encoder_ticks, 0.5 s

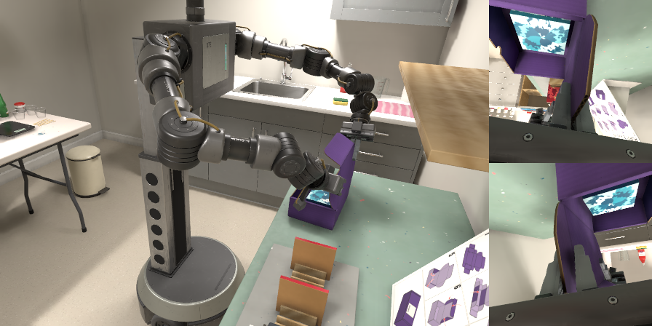R joints 62 51 -73 86 -36 15 50, 630 -230 1020, 37 75 -55, -92 38 -11, 12. L joints 83 12 -96 55 -45 30 44, 660 -11 1034, 0 -71 -70, 99 -11 11, 3. Torso joints 854. Base. Camera 651 -1079 1491, -30 84 -45, 93 36 5
2749,2623,1218,3032,1638,2213,2616,12,2989,2181,952,2677,1537,2386,2547,3,854,0,0,2048

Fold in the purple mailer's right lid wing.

2606,2653,1268,3283,1844,1752,2830,12,2990,2182,954,2680,1536,2386,2551,0,854,0,0,2048
